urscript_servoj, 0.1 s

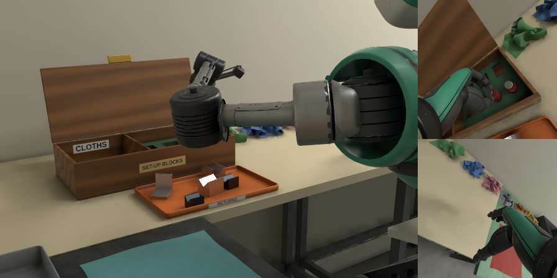R joints 34 120 -24 132 89 -43 39, 435 -347 135, 0 0 -100, 100 0 0, 96, tips 15 -12 123, 21 106 124, 4 106 125, -13 107 122, -28 104 102. L joints 90 49 -72 89 59 -71 43, 650 229 103, 0 0 -100, -100 -3 0, 12, tips 15 -33 124, 24 -61 125, 6 -60 125, -10 -42 56, -22 -42 51. Torso joints 200. Base. Camera -450 814 434, 84 -48 -27, -50 -87 -1
servoj([0.5848, 2.0894, -0.4105, 2.2998, 1.5561, -0.7453, 0.6878]) # right
rq_move(0) # right
set_thumb([0.015, -0.012, 0.123]) # right
set_index([0.021, 0.106, 0.124]) # right
set_middle([0.004, 0.106, 0.125]) # right
set_ring([-0.013, 0.107, 0.122]) # right
set_little([-0.028, 0.104, 0.102]) # right
servoj([1.5763, 0.8481, -1.2639, 1.5539, 1.0264, -1.2478, 0.7422]) # left
rq_move(222) # left
set_thumb([0.015, -0.033, 0.124]) # left
set_index([0.024, -0.061, 0.125]) # left
set_middle([0.006, -0.060, 0.125]) # left
set_ring([-0.010, -0.042, 0.056]) # left
set_little([-0.022, -0.042, 0.051]) # left
set_torso([0.200])
set_base([0.000, 0.000, 0.0000])

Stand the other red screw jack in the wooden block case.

servoj([0.5864, 2.0906, -0.4118, 2.3008, 1.5562, -0.7447, 0.6877]) # right
servoj([1.5749, 0.8515, -1.2632, 1.5582, 1.0260, -1.2477, 0.7433]) # left
rq_move(255) # left
set_thumb([0.018, -0.061, 0.112]) # left
set_index([0.021, -0.046, 0.120]) # left
set_middle([0.005, -0.047, 0.118]) # left
set_ring([-0.011, -0.042, 0.056]) # left
set_little([-0.021, -0.041, 0.051]) # left
set_base([0.000, 0.000, -0.0004])
